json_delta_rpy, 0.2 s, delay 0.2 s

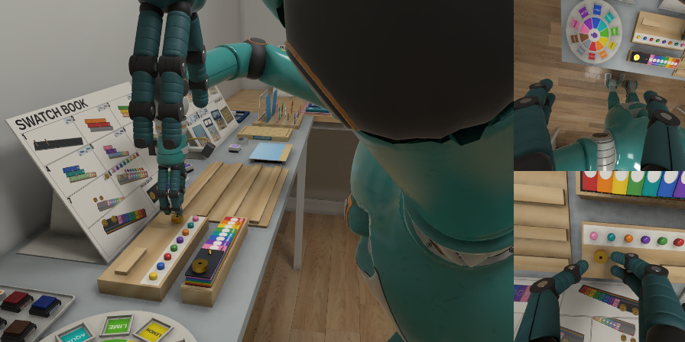R 504 -106 72, 1 0 -100, -3 100 0, 32, tips 0 -25 145, 12 24 147, -12 24 146. L 375 250 346, 0 0 -100, 0 -100 0, 126, tips 0 75 145, 12 -74 147, -12 -74 147. Base. Camera 266 624 431, 9 -93 -36, -99 -10 0

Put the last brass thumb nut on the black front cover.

{"right": {"position": {"x": -0.5, "y": 0.3, "z": -11.1}}}
